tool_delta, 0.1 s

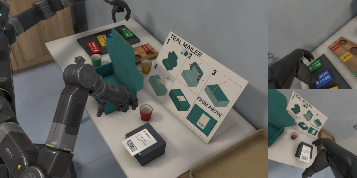R -50 724 641, 0 100 0, 94 0 34, 96, tips 15 -12 123, 24 105 124, 6 106 125, -10 40 67, -21 39 60. L -62 820 1387, -1 100 0, -89 -1 -45, 54, tips 15 -13 124, 24 -82 125, 6 -83 125, -10 -40 66, -21 -39 60. Base. Camera 974, 1 70 72, 100 -1 0

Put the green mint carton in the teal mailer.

R500500500500500500500t500500500i500500500m499500500r500500500l500500500 L463459538501500497503t500502500i500500500m500499500r500500500l500500500 B500500500
